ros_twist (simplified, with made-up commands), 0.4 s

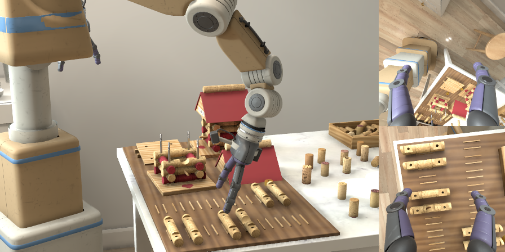R 264 -468 81, -32 20 -93, 54 84 0, 126, tips 0 -72 146, 0 71 147. L 299 300 270, 0 0 -100, 98 17 0, 126, tips 0 75 146, 0 -74 147. Base. Camera -611 -1517 658, 57 77 -29, 80 -60 -1

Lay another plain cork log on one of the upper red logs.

right_twist: {linear: {x: -0.021, y: -0.077, z: -0.032}, angular: {x: 0.02, y: 0.00, z: 0.34}}
right_gripper: {position: 0.126}
right_thumb: {thumb_x: 0.000, thumb_y: 0.000, thumb_z: 0.000}
right_index: {index_x: 0.000, index_y: 0.000, index_z: 0.000}
left_twist: {linear: {x: 0.000, y: -0.001, z: 0.000}, angular: {x: 0.00, y: 0.00, z: 0.00}}
left_gripper: {position: 0.126}
left_thumb: {thumb_x: 0.000, thumb_y: 0.000, thumb_z: 0.000}
left_index: {index_x: 0.000, index_y: 0.000, index_z: 0.000}
cmd_vel: {linear: {x: 0.000, y: 0.000}, angular: {z: 0.000}}
